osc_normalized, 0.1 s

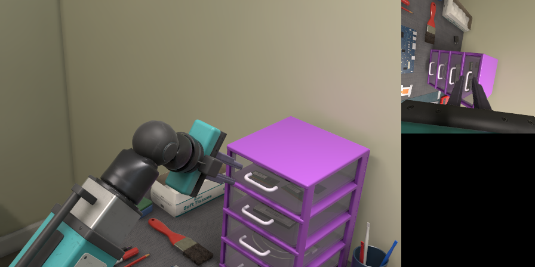R 710 61 349, 81 13 -57, 57 3 82, 22. Camera 28 -585 926, 60 65 -47, 75 -66 4

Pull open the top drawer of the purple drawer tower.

[0.045, -0.020, -0.036, -0.022, 0.006, -0.017, 0.65]
